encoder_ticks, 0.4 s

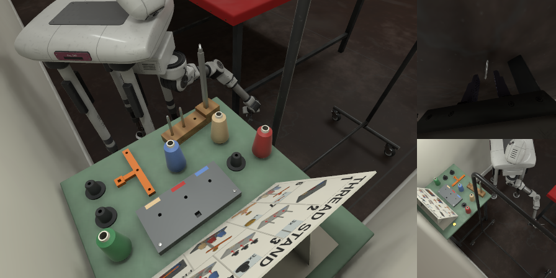R joints -69 68 133 67 134 64 45, 598 404 59, -14 55 -82, -97 -23 1, 32. Torso joints 186. Base. Camera 569 -884 1379, -14 60 -79, 99 14 -7
1268,2818,3558,2809,3569,2782,2556,32,186,0,0,2048

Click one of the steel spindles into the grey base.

1263,2814,3566,2803,3578,2762,2558,32,186,0,0,2048
